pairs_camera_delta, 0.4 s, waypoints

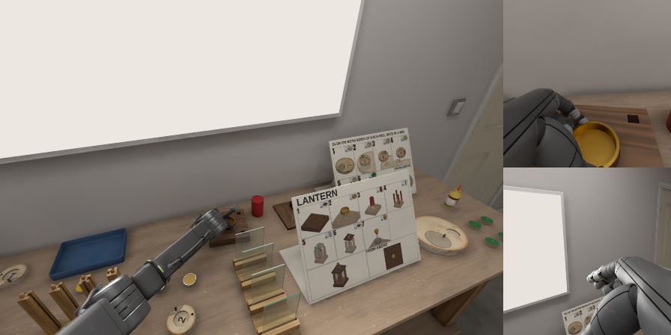R 358 -148 219, -53 23 82, 50 -70 51, 81, tips 13 -10 103, 18 89 104, 3 89 105, -11 90 102, -24 88 86. L -91 201 861, 44 49 75, 64 41 -65, 35, tips 13 -7 105, 13 -71 106, 6 -38 52, -9 -36 47, -18 -35 43. Base. Head 20 31. Camera 662, 0 -85 -52

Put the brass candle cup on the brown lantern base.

R: position x=+0 y=+0 z=-1 | L: position x=+0 y=+0 z=+0 rotation rx=+0.1 ry=-0.1 rz=+0.1 grip=-2 thumb thumb_x=+0 thumb_y=+0 thumb_z=+0 index index_x=+0 index_y=+0 index_z=+0 middle middle_x=+0 middle_y=+0 middle_z=+0 ring ring_x=+0 ring_y=+1 ring_z=+1 little little_x=+0 little_y=+0 little_z=+0 | base forward=+0 left=+0 turn_left=+0.0
